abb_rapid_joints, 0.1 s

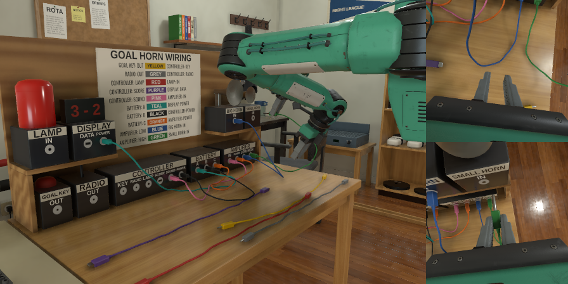R joints 110 44 -117 112 -112 63 -103, 638 -210 219, 49 -2 -87, -2 -100 0, 14. L joints 90 1 -112 111 -129 82 -63, 476 -95 95, 52 -2 -85, -3 -100 0, 24. Torso joints 656. Base. Camera -57 955 359, 64 -74 -19, -76 -65 0
T_ROB_R: MoveAbsJ [109.6,44.0,-116.8,112.2,-111.9,63.3,-103.5], vmax, fine, tool0;
T_ROB_R: g_MoveTo 13.8;
T_ROB_L: MoveAbsJ [89.6,1.2,-112.1,110.9,-128.7,82.3,-62.6], vmax, fine, tool0;
T_ROB_L: g_MoveTo 24.1;
Set_torso [656.2];
Set_base [0.0,0.0,0.0];

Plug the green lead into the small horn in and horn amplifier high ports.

T_ROB_R: MoveAbsJ [108.4,41.8,-116.4,110.3,-112.1,62.8,-102.9], vmax, fine, tool0;
T_ROB_R: g_MoveTo 0.1;
T_ROB_L: MoveAbsJ [90.4,5.6,-113.5,117.2,-130.1,83.1,-60.5], vmax, fine, tool0;
